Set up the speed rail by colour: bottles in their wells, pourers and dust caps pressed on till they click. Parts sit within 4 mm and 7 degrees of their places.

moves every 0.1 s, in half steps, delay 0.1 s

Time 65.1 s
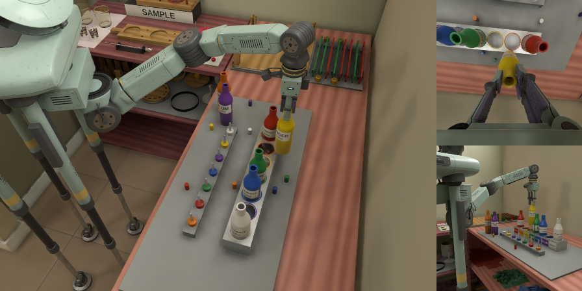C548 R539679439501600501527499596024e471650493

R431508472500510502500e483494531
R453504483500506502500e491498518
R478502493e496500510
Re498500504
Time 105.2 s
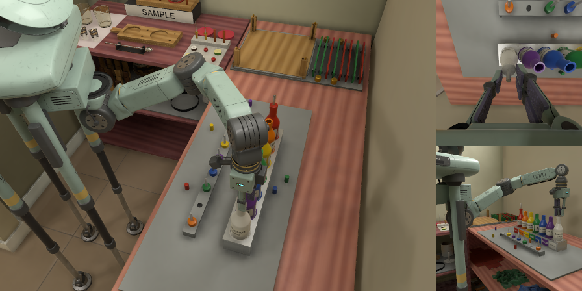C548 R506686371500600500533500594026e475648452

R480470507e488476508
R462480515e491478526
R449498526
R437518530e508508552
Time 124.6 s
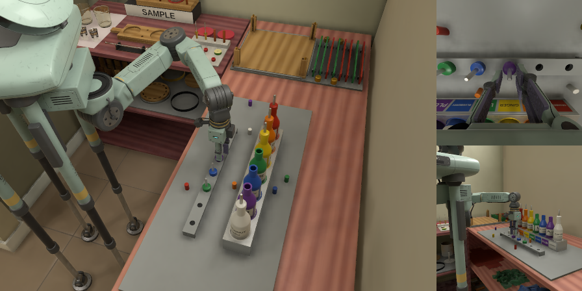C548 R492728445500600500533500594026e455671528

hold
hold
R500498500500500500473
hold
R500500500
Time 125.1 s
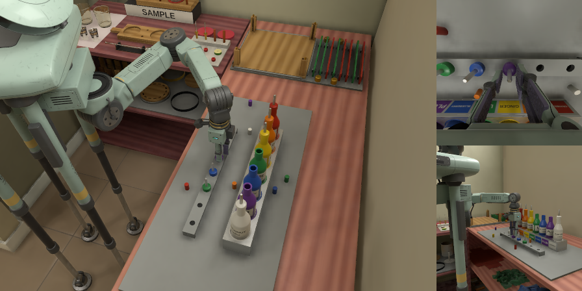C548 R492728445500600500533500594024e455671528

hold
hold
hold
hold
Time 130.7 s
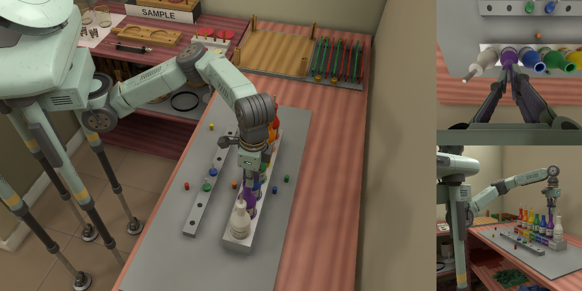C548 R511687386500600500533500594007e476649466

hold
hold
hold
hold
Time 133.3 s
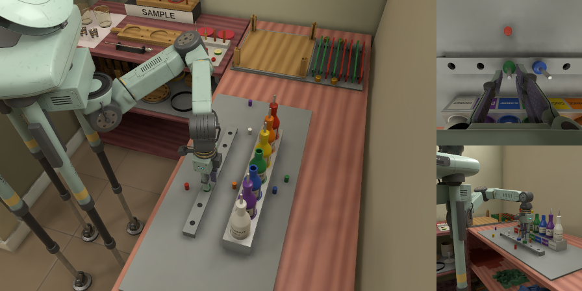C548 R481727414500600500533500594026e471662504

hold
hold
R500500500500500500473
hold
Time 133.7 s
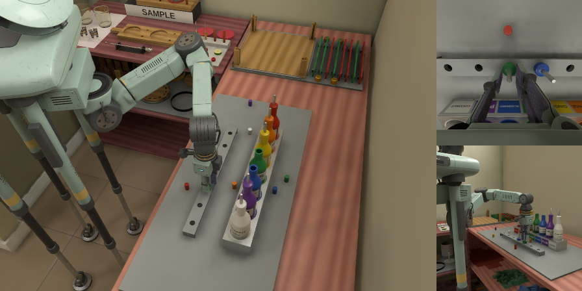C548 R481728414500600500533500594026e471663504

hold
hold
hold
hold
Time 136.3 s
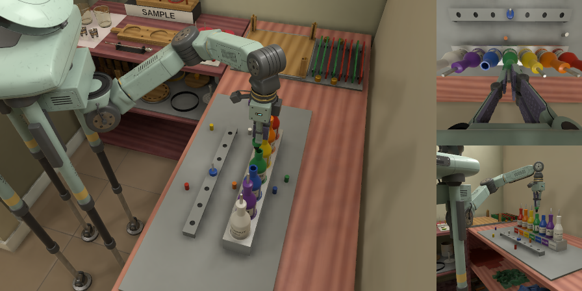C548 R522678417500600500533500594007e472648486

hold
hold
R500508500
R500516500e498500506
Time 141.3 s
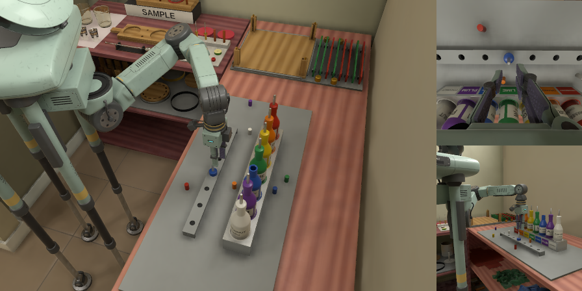C548 R487718429501600500533500594026e462662517

R492554502
R500538500
R500526500
R500514500
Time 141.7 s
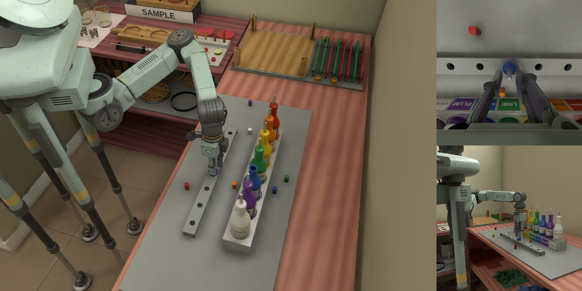C548 R486728430500600500533500594026e463667517

hold
hold
hold
R500500500500500500473
hold
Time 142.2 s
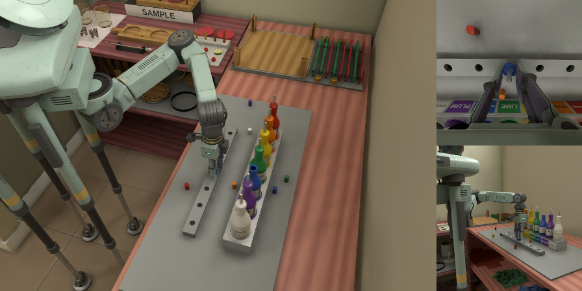C548 R486728430500600500533500594025e463667518

hold
hold
hold
hold
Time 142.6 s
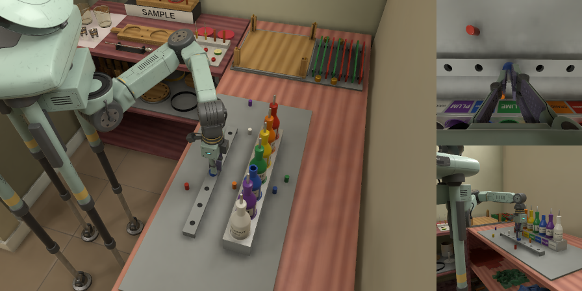C548 R486728430500600500533500594008e463667518

hold
hold
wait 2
R500482500
R500462500
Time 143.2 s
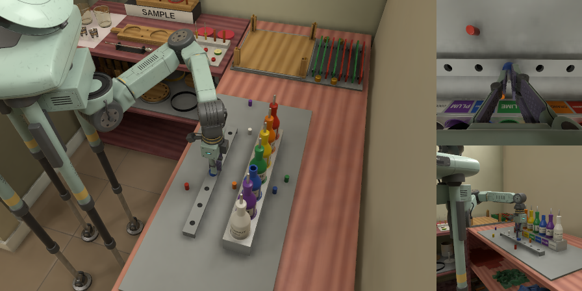C548 R486727430500600500533500594007e463666517

R500446500
R502436498
R514424488
R527418475
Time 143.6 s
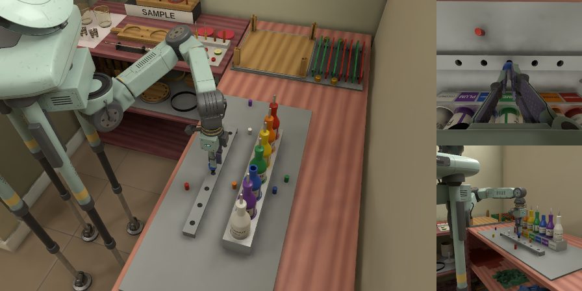C548 R487715429500600500533500594007e462660516

R541414461
R547416455e520456437
R553418450e520456431
R556420446
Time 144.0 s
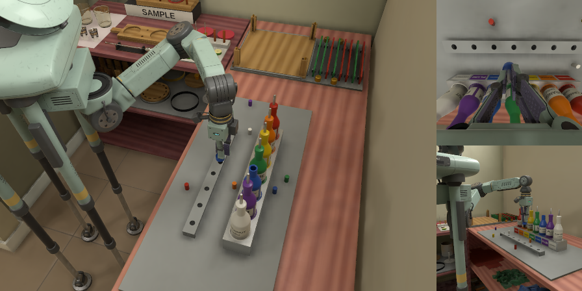C548 R496696421500600500533500594007e467651503

R558432444
R560440444
R556452446
R551466450
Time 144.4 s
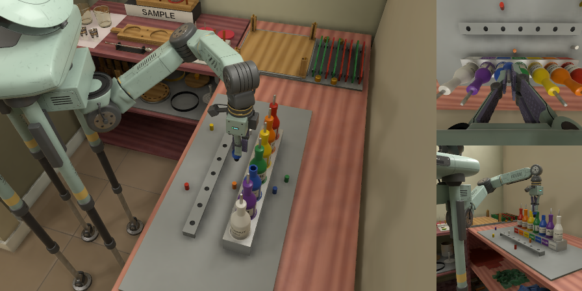C548 R508682409499600500533501594007e472646485

R541484461
R529498473
R518504487
hold
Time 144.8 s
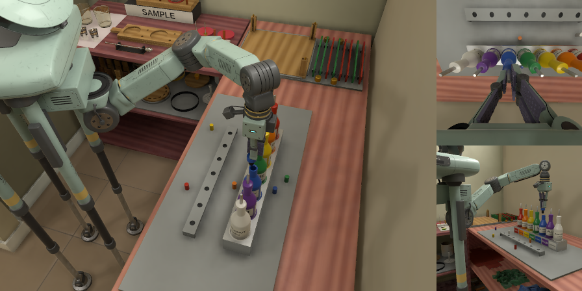C548 R516678402500600500533500594007e474646476

hold
R500500500
hold
R500506500
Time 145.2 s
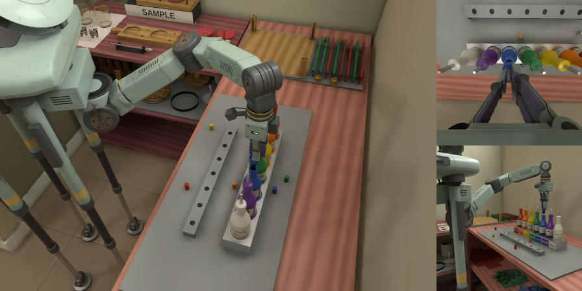C548 R517679402500600500533500594007e474646476

R498514500
R500524500
R500532500
R500540500
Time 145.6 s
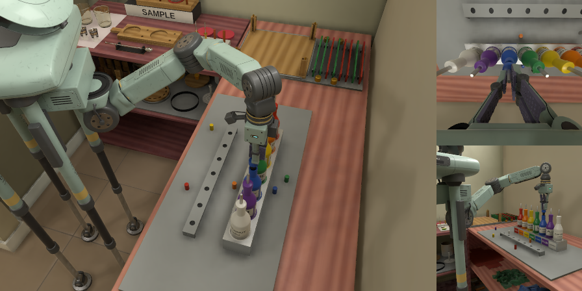C548 R516683402500600500533500594007e475648477

R500546500
R500542500
R500544500
R502548500
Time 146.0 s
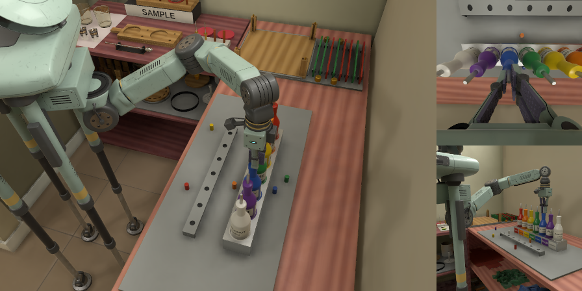C548 R516687402501600499533500594007e475650479

R504546500
R504532500
R502518500
R502502500
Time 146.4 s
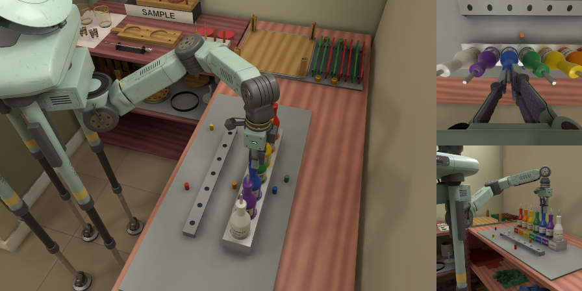C548 R516687402500600499533500594007e475650479

R500490498
R500486498
R498488500
hold
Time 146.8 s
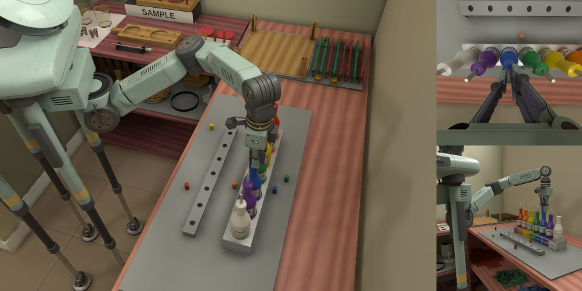C548 R516686401500600500533500594007e475650478

hold
hold
R500502500
R500508500
hold
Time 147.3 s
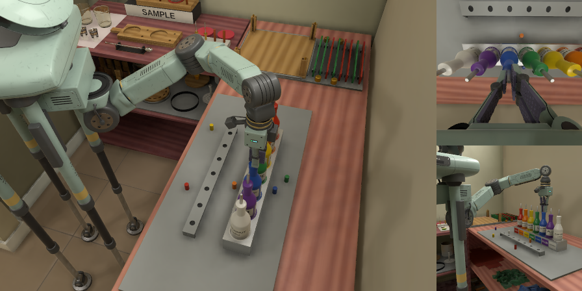C548 R516686401500600500533500594007e475650478

hold
hold
R500498500500500500519
hold
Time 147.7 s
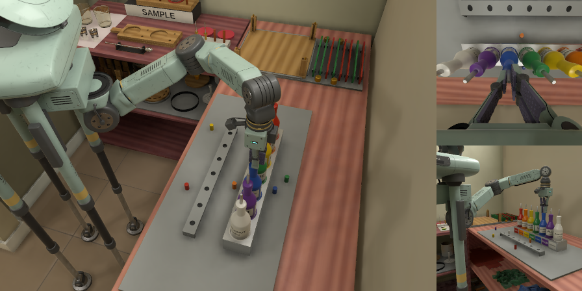C548 R516687402500600500533500594008e475650478

hold
hold
R500502500
hold
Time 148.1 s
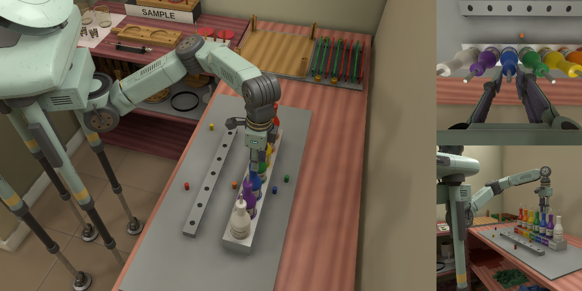C548 R516687402500600500533500594026e475650478

hold
hold
R500484500500500500506
R496470500
R480470507500498500500
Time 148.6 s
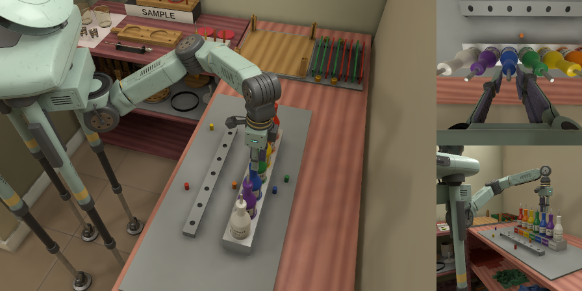C548 R516684402500600500533500594032e475649478

R464482515500496498500
R455502523500494496500e481486547
R449520530500494496500e482492557
R455546533500492498500e486508560
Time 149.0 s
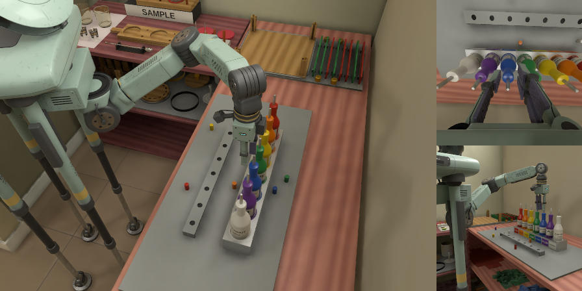C548 R507683406503600500530499596032e471646486

R465568535498492498500
R475588535498492498500
R481598533500492498500
R487608530500492498500
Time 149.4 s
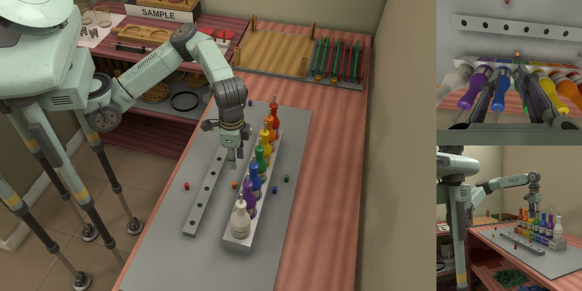C548 R501701413505600499524499597032e470652499

R495608528498492498500
R499598524498492496500
R501586518498492496500
R502562512
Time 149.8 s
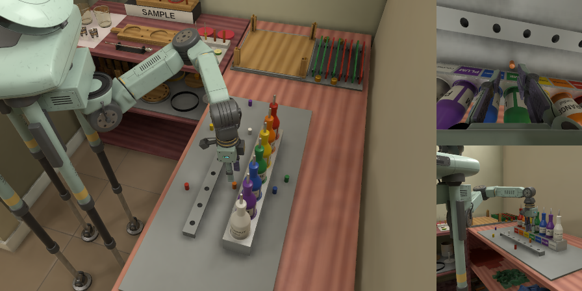C548 R500723418508600498518500598032e469661506

R502542508500498500500
R502520504
hold
R500500500
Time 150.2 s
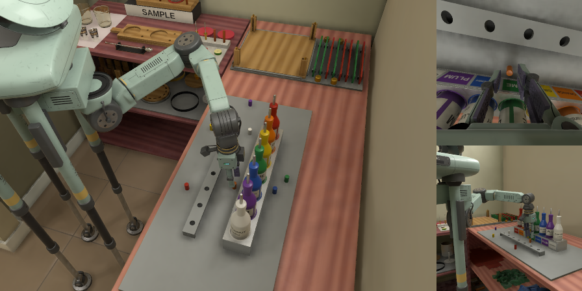C548 R500728419508600498517500599032e470664507

hold
R500504500
R500518500
R500532502
R500536502
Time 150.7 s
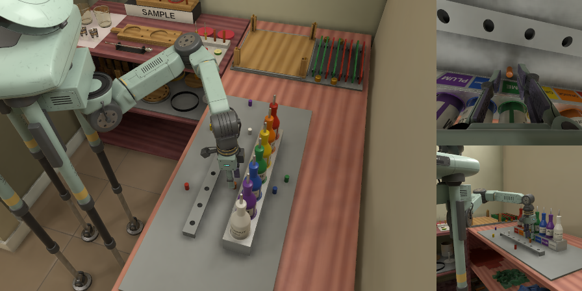C548 R500732419508600499517500599032e470666507

R500530500
R500518498
hold
hold
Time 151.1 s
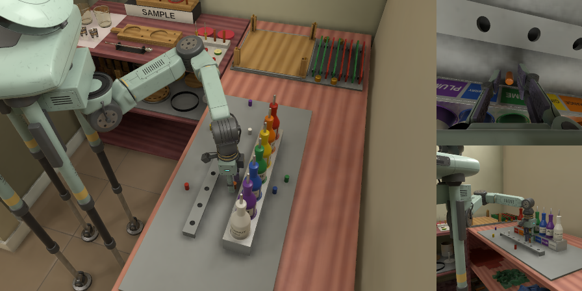C548 R500736419508600498517500599032e471668507

hold
R500500502500500498467
hold
R500500500
hold
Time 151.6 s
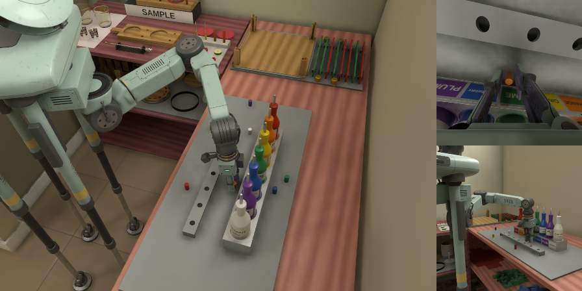C548 R500736420509600498517500599017e471668507

hold
hold
hold
hold
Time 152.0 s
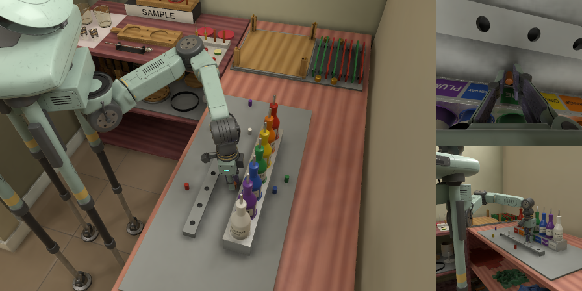C548 R500736419509600498517500599014e471668507

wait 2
R500482500
R500462502
R500442510
R501426518500502502500
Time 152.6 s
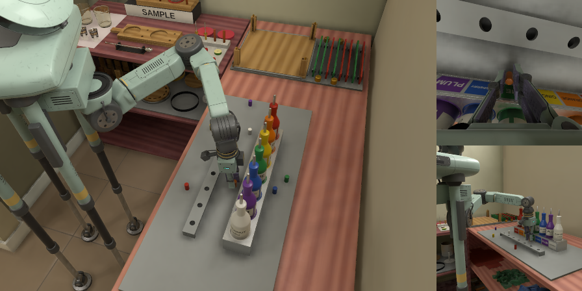C548 R500731420509600498517500599014e469664508

R507412526500504502500
R513404530500506500500
R519400533500506500500
R525402535502506500500
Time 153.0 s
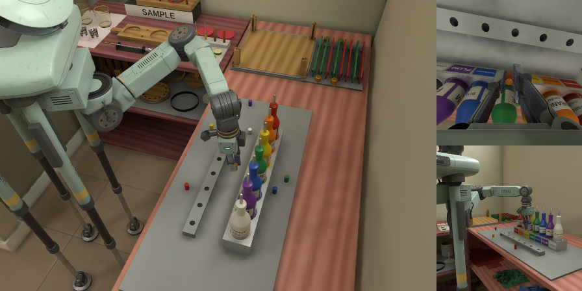C548 R502711426509600498520501598014e464657512

R533402535502508500500
R539404537500508500500
R545408541500506500500e486468494
R549414545502506500500
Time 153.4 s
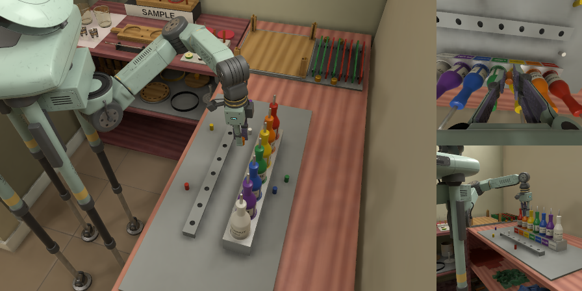C548 R509690434509600497525501597014e461650512

R553424544502506500500
R555440542500506500500
R557456542500506500500
R553474540502506498500
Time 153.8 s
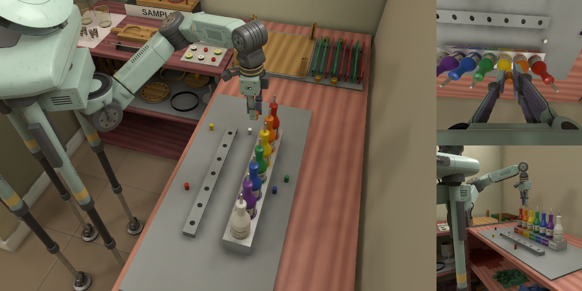C548 R521674443507600496530501595014e461647508

R545490533502504498500
R535500523
R518502511500502498500
hold
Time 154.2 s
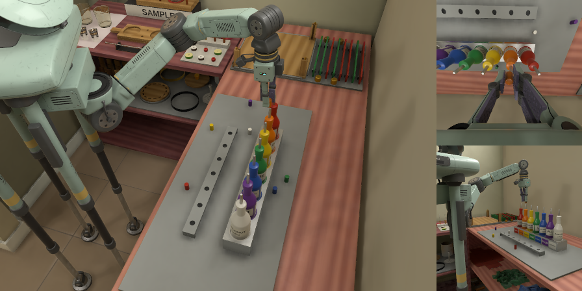C548 R530672450508600497532500595014e462647507

R500500500
hold
hold
hold
R500508498
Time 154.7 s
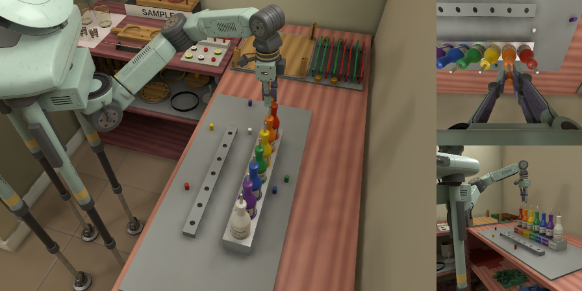C548 R530672450509600497533500594014e462647507

R500516498
R500526500
R500532502
R500538500
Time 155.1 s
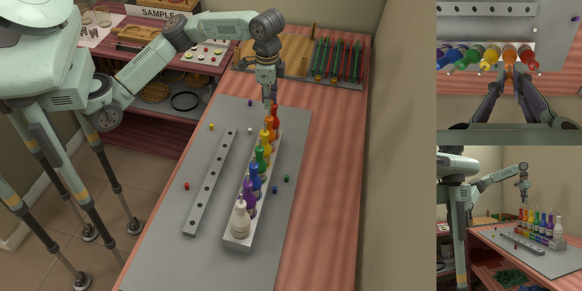C548 R530676450509600497533500594014e462650508

R500540500
R500538500
R500536500
R502534500
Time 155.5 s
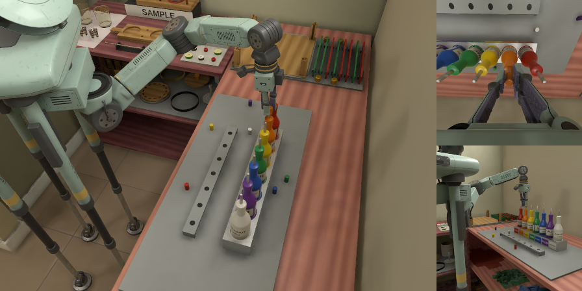C548 R529682450510599496533500595015e462653511

R502522500
R502502500
R502486500
R500472500
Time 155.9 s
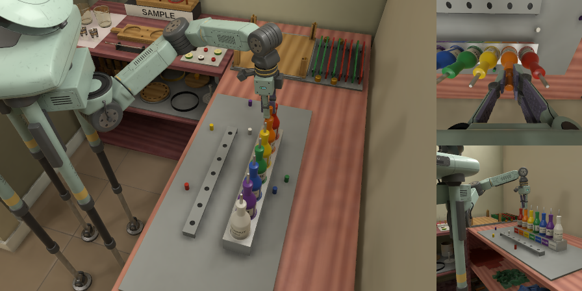C548 R530684450509600497533500594013e463653510

R498464500
R498474498
R500488500
hold
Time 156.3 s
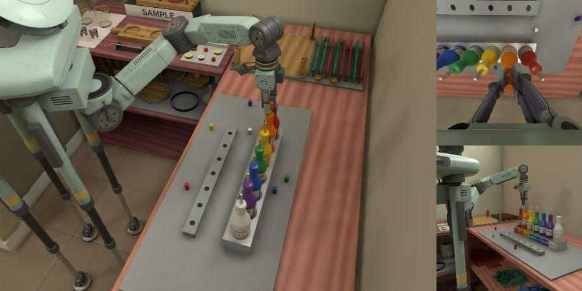C548 R530679450509600497533500594013e463651509

hold
hold
R500512500
R500526500
R500528500
